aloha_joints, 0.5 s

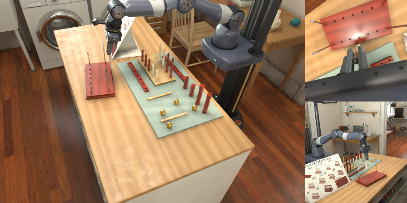R joints 0 73 11 -3 83 12, 788 -16 193, 23 -6 -97, -21 -98 1, 12. Torso joints 575. Base. Camera 1035 1011 891, -31 -63 -71, -91 41 4
[0.006, 1.270, 0.200, -0.056, 1.442, 0.205, 0.11, 0.575, 0.000, 0.000, 0.000]

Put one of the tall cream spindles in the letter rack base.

[0.008, 1.270, 0.200, -0.054, 1.442, 0.204, 0.00, 0.575, 0.004, -0.053, 0.000]
